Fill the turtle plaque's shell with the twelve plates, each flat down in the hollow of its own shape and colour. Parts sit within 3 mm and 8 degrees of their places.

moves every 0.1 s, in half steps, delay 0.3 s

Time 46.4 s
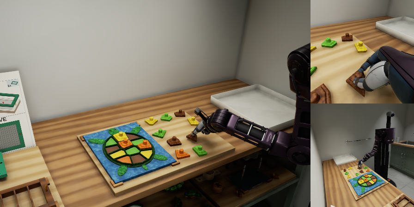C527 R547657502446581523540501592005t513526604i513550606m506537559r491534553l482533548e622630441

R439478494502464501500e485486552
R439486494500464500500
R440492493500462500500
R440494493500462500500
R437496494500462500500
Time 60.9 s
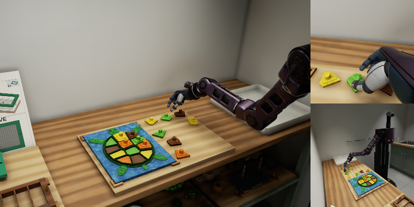C527 R525650542443580480467500594015t513520605i513559605m505537562r492533556l482533550e597619471

hold
hold
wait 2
R497500495
hold
hold
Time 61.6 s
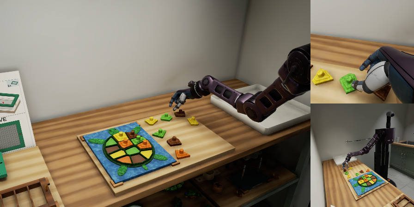C527 R527652545444579475460501592015t513520605i513559605m505537562r492533556l482533550e597614477

hold
R492510493
R482522490
R478528489
R478528489502500501500t500505500i500494500
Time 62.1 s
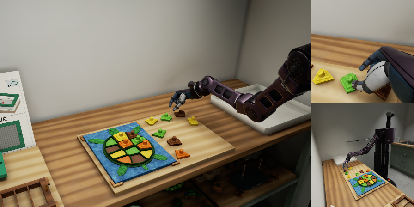C527 R527652544444579475460501592015t513520605i513559605m505537562r492533556l482533550e597614477

R484522491
R490514493t500505500i500494500
R493508494t500505500i501494500
Rt500505500i501494500
Rt500503500
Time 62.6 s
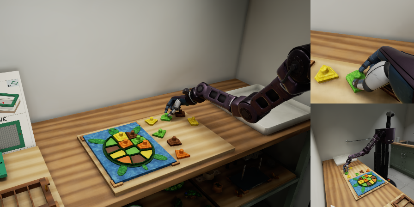C527 R522659543444579476460500592009t513524605i513554606m505537562r492533556l482533550e592615476

R501498498t500504498i501495498m500500499r500500499l500500499
Ri501495498m500500498r500500498l500500498
Rt500505498m500500497r500500497
Rl500500498
Ri500496499m500500498r500500498
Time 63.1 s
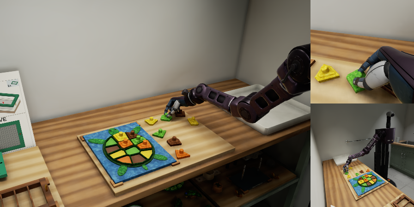C527 R521660542444579476460500592005t513526605i513550606m505537562r492533555l482533550e591615476

hold
Rm500500498r500501499l500501499
hold
hold
R501494496500508500500
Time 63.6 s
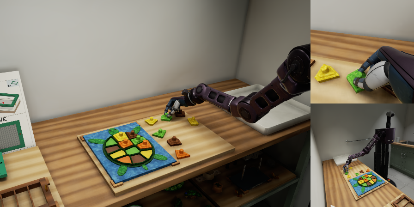C527 R521660542444579476460500592005t513526604i513550606m505537558r492533552l482533547e591615476

R501488496500518500500
R502488494500526500500
R500492494500532500500
R500494494500536500500
R500496494500538500500
R500498494502540501500
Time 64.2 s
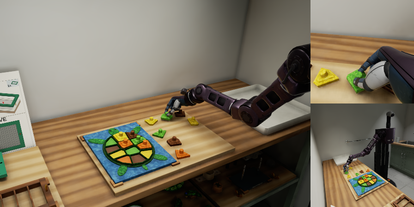C527 R521658542442579482471500596005t512526604i513550606m505537557r492534552l482534547e592618472

R498498493502538501500
R498500493500538500500t502504499r500500499
R498500493501538498500
R499500496501538498500
R499498496500538500500
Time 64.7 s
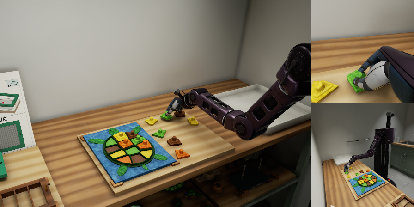C527 R521657542439579504506500600005t512526604i513550606m505537557r492534552l482534547e584624460

R498500493500538500500
R498500493501538498500
R495502494501538498500
R495502494500538500500t499505499
R499504496500536500500
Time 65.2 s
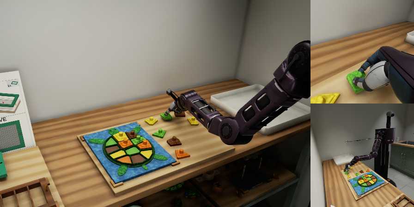C527 R521657542444579525540500592005t514526604i513550606m505537557r492534551l482534547e569623449

R499506496499530498500
R499506498501522498500
R501504498500516500500t500503500i500497499
R501502496500508500500t500501500i500499500
R501500498t500499500i500501500
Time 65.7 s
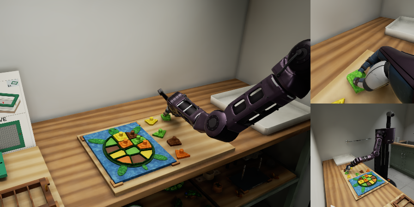C527 R521659541455579541568500574005t513526604i513550606m505537557r492534551l482534547e558616446

Rt500497500i500503500
Rt500496500i499504500
hold
Rt500500499i500503500m500500502r500500502l500500501
Rt500501500m500499503
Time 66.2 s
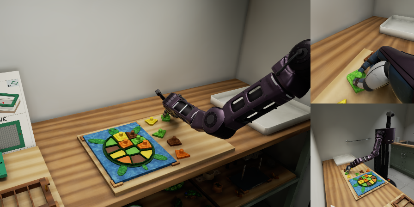C527 R521660541459579544573500568007t513524605i513552606m505537557r492534551l482534547e557615448

Rt500501500m500499503r500500503l500500501
Rm500500503l500500501
R501496498t500497500i500503500r500500502l501499502
R503484497500494500500l501499502
R505474497500486500500m500500501
R507474496500476500500
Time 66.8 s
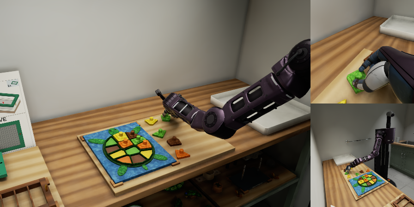C527 R521660541459579544573500568011t513523605i513556606m505536561r492534554l482534548e557615448

R509476498500470500500e526520495
R509482498500466500500
R508486500500464500500
R508488500499462502500
R510490501499462502500
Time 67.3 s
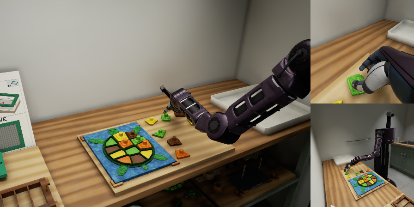C527 R522654541451580536559500581015t513520605i513559606m505537562r492534555l482533550e559618445

R510494503500464500500
R509496505500464500500
R509496505499462502500
R509498505499462502500
R509498505500464500500
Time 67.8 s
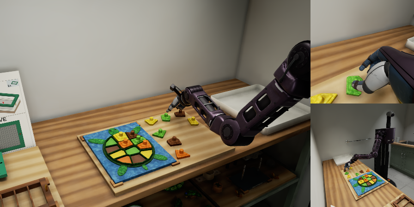C527 R524652541442580517528500596015t513520605i513559606m505537562r492534555l482533550e572624449

R507500506500464500500
R506498508499464502500
R506498508499464502500
R506500508500462500500
R506498508500464500500
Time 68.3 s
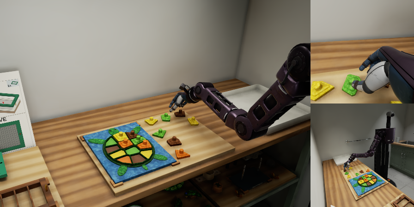C527 R525652542440580496494500600015t513520605i513559606m505537562r492534555l482533550e586624461

R504496507499472502500
R501498504499480502500
R499498502500488500500
hold
hold
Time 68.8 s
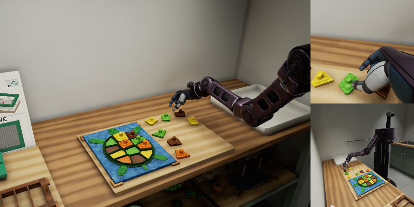C527 R527652545443579478464500593015t513520605i513559606m505537562r492534555l482533550e594617473

hold
R490512493
R481524488
R477528487
R479526487t500506500i500493500
R482522490
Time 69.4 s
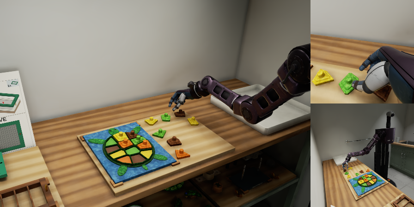C527 R526653545444579476460500592015t513520605i513559606m505537562r492534555l482533550e593615475

R488514492i500493500
R495506494t500505500i501493500
R499502496t500504500i501493500
Rt500502499i500495498
Rt500504498i500494497m500500498r500500499l500500499
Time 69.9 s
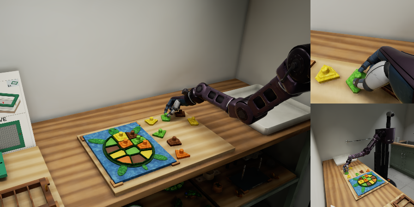C527 R521659542444579476460500592006t513525605i513552606m505537562r492534555l482533550e589615474

Rm500500497r500500498l500500498
hold
R499496498m500500497r500500498l500500498
R499484496500502500500
R498470493500504500500
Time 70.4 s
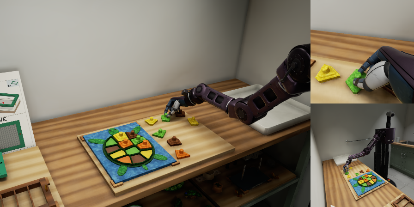C527 R521660542444579476461500592005t513525604i513549605m505537560r492534554l482533548e589615474

R493458481500508500500r499501499l500501499
R487450465500512500500
R475450443500520500500
R466454423500528500500
R461470413500534500500
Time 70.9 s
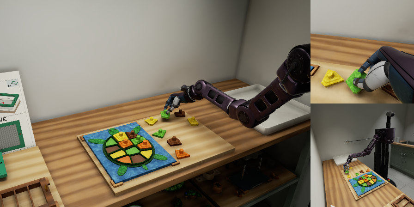C527 R520653540443579478465500594005t513525604i513549605m506537558r492534552l482534546e590618472

R458486408500536500500
R458496408500536500500
R457498406500538500500
R457500406500538500500
R457500406500536500500
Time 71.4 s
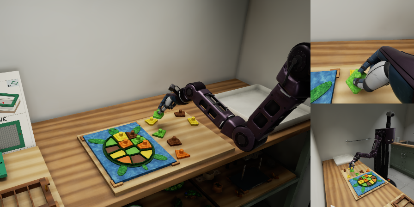C527 R511645520439579496493500600005t513525604i513549605m506537558r491535551l482534546e583627451

R456500403500536500500
R457500406501536498500e461474420
R456502403501538498500e477482451
R458506408500536500500e484486476
R459514413500534500500e481486494
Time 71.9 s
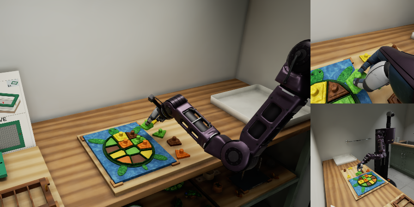C527 R499645496441579516528501596005t512525604i513549605m506537558r491535551l482534546e567625420

R465524421500532500500e477486506
R477532445500524500500e479490506
R487532467500514500500
R494520484
hold
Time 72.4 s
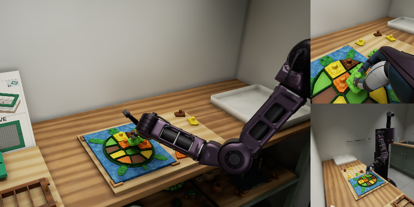C527 R489649474450579535556500583005t512525604i513549605m506537558r491535551l482534546e561621413

hold
hold
R502500499
hold
R504500499
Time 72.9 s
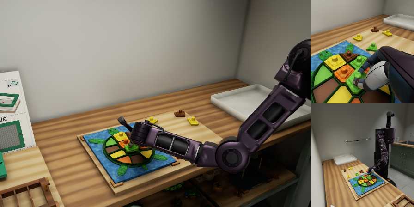C527 R488652471451579536559500580005t512525604i513549605m506537558r491535551l482534546e559620414

R504500501
hold
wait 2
R505502497497502503500
R507506498494502505500t502505499i501496499m500500499r500500499
R504508499
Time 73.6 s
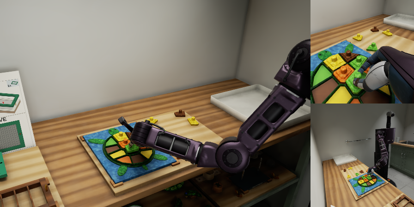C527 R488653471451580536559500580005t512525604i513549605m506537558r491535551l482534546e560620414

R502510499
R502510499
R502508499t500504499i500497499
R501504498t500501500i500499500
R500502500t500499500i500501500
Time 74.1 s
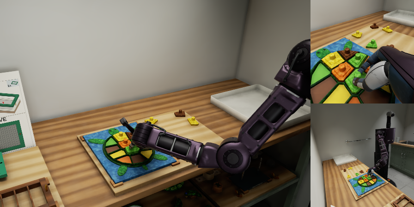C527 R488655471450579535560503580005t514526604i514550606m506537557r491535551l482534546e560620414

Rt500497500i500503500
Rt500495500i500505500
Rt499493500i499510500m500500502r500500502l500500501
Rt499497500i499511500m500499503r500499503
Ri499510500m500499503r500499504l500500501
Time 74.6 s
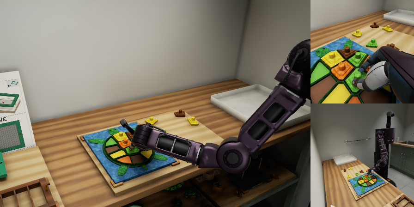C527 R488656471450579535560503580008t514523604i514551605m506537557r491535551l482534546e560620414

R502496499i500502500m500500503l500500501
R504486501i500498500l500500501
R508476507500502500500i500497500l500500501
R521472527502506501500m500500501l500500501
R536470548502510501500i500499500
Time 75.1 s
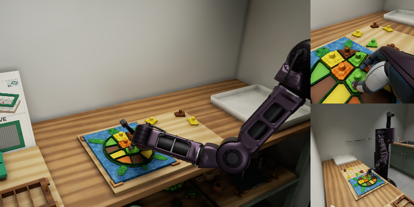C527 R488656472450579535560503580017t513519604i513562605m506536561r491534555l481534547e560620414

R549478567501512502500e506504508
R556484577503514503500l501500501e501500502
R560492580504516501500e499500510
R561496583504516501500e503506526
R561498583504518501500l500499501
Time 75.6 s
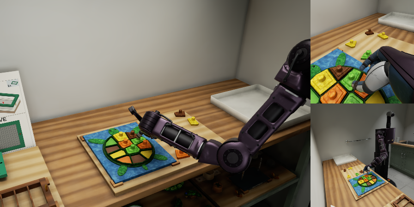C527 R497649484452579539566503575016t513519604i513559605m506536562r491534555l481534549e562621415

R559500582504518501500
R561500583504516501500
R559498582504516501500
R559498582504516501500
R560500580502516501500
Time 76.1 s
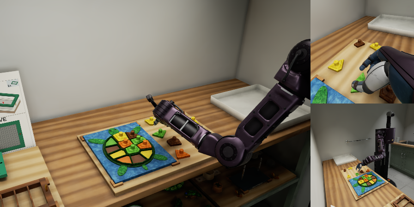C527 R513649507458577548577502564016t513519604i513559605m506536562r491534555l482533550e563623422

R560500580502518501500
R558502580504516501500
R554506577504516501500
R550508569504514501500
R540512554502510501500
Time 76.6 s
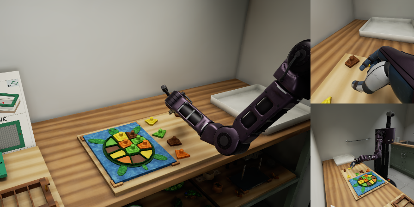C527 R530649530465575556586501551016t513519604i513559605m506536562r491534555l482533550e565623437

R527514535502508501500
R514508515
hold
hold
R501498498
